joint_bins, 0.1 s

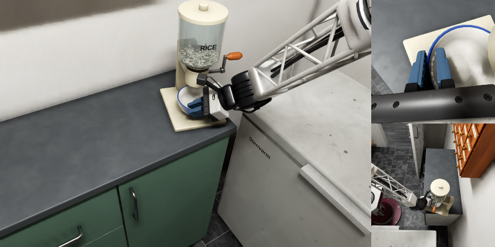R joints 15 2 30 110 86 43 26, 757 -69 59, 58 55 -61, 81 -49 33, 13. Camera 223 340 649, 58 -42 -70, -53 -84 6

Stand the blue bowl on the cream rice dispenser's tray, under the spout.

128 128 128 128 128 128 128 82
